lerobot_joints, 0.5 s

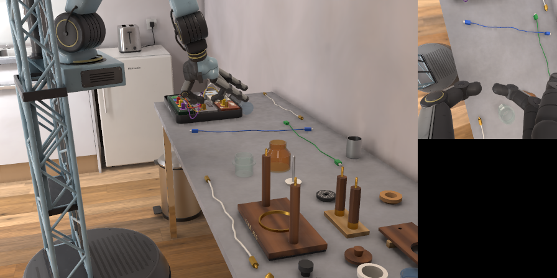R joints 49 25 -9 133 50 37 -73, 396 -307 202, 30 27 -91, 86 -50 13, 20, tips 0 -23 158, 30 125 157, 0 20 160, -30 125 157. Torso joints 574. Base. Camera -250 -1659 599, 41 85 -33, 90 -44 -3
{"j1.pos": 48.7, "j2.pos": 25.3, "j3.pos": -8.8, "j4.pos": 133.4, "j5.pos": 49.9, "j6.pos": 36.9, "j7.pos": -72.7, "grip.pos": 13, "thumb_x.pos": 0.0, "thumb_y.pos": -23.3, "thumb_z.pos": 157.5, "index_x.pos": 30.3, "index_y.pos": 125.0, "index_z.pos": 156.8, "middle_x.pos": 0.0, "middle_y.pos": 20.1, "middle_z.pos": 159.8, "ring_x.pos": -30.3, "ring_y.pos": 124.9, "ring_z.pos": 156.9, "t1.pos": 574.3, "forward.pos": 0.0, "left.pos": 0.0, "turn_left.pos": 0.0}

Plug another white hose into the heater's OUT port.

{"j1.pos": 63.8, "j2.pos": 39.3, "j3.pos": -12.0, "j4.pos": 120.1, "j5.pos": 51.2, "j6.pos": 49.6, "j7.pos": -83.6, "grip.pos": 13, "thumb_x.pos": 0.0, "thumb_y.pos": -23.3, "thumb_z.pos": 157.6, "index_x.pos": 30.3, "index_y.pos": 125.0, "index_z.pos": 156.9, "middle_x.pos": 0.0, "middle_y.pos": 20.1, "middle_z.pos": 159.9, "ring_x.pos": -30.3, "ring_y.pos": 124.9, "ring_z.pos": 157.0, "t1.pos": 574.0, "forward.pos": 0.1, "left.pos": 0.0, "turn_left.pos": 0.0}
